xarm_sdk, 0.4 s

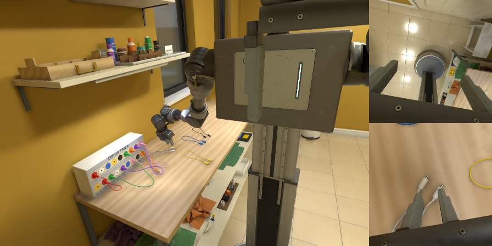R -210 -670 67, -42 2 -91, 5 100 -1, 26. L 574 128 642, 0 0 -100, 0 -100 0, 110. Base. Camera 792 119 717, -77 -51 -38, -52 85 -8
right.set_servo_cartesian([-209.7, -669.9, 67.3, -179.5, -24.9, 176.7])
right.set_gripper_position(204)
left.set_servo_cartesian([574.4, 127.6, 641.7, -180.0, 0.0, 0.0])
left.set_gripper_position(850)
base.move(0.0, 0.0, 0.0)

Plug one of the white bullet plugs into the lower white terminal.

right.set_servo_cartesian([-215.9, -663.5, 62.9, -179.9, -25.8, 140.6])
left.set_servo_cartesian([573.9, 127.7, 641.9, -180.0, 0.0, 0.0])
base.move(-0.1, 0.0, 0.0)
